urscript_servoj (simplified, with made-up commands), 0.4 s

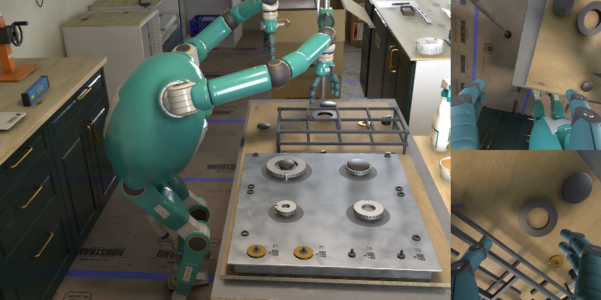R joints 125 29 -69 50 94 -102 15, 616 -16 120, -1 0 -100, 83 56 -1, 111, tips 0 -64 145, 12 64 147, -12 63 147. L joints 121 78 -54 104 -66 115 -29, 446 242 231, 0 1 -100, 0 -100 -1, 126, tips 0 75 145, 12 -74 147, -12 -74 147. Torso joints 386. Base. Camera 147 -1885 868, 4 89 -45, 100 -7 -5
right: servoj([2.1731, 0.5085, -1.2104, 0.8692, 1.6325, -1.7827, 0.2565])
right: rq_move(31)
right: set_thumb([0.000, -0.064, 0.145])
right: set_index([0.012, 0.064, 0.147])
right: set_middle([-0.012, 0.063, 0.147])
left: servoj([2.1049, 1.3604, -0.9479, 1.8122, -1.1535, 2.0110, -0.4980])
left: rq_move(0)
left: set_thumb([0.000, 0.075, 0.145])
left: set_index([0.012, -0.074, 0.147])
left: set_middle([-0.012, -0.074, 0.147])
set_torso([0.386])
set_base([0.000, 0.000, 0.0000])

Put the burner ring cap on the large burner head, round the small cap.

right: servoj([2.1328, 0.3511, -1.2292, 0.6651, 1.5697, -1.6937, 0.1676])
right: rq_move(30)
right: set_thumb([0.000, -0.065, 0.146])
left: servoj([2.1047, 1.3612, -0.9473, 1.8127, -1.1526, 2.0102, -0.4978])
set_base([0.000, 0.000, -0.0004])
